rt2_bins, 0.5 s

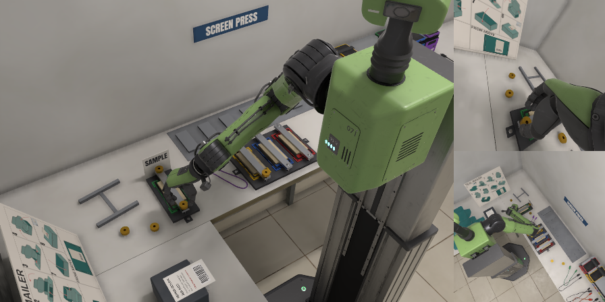R 329 -366 83, 0 3 -100, 69 -72 -2, 37, tips 15 21 124, 24 73 126, 6 73 125, -10 40 66. Base. Camera 656 435 1128, -37 -61 -70, -85 52 -1

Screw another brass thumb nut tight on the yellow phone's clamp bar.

0 207 109 112 121 125 139 157 128 128 128 128 128 128 128 128 128 128 128 128 128 128 128
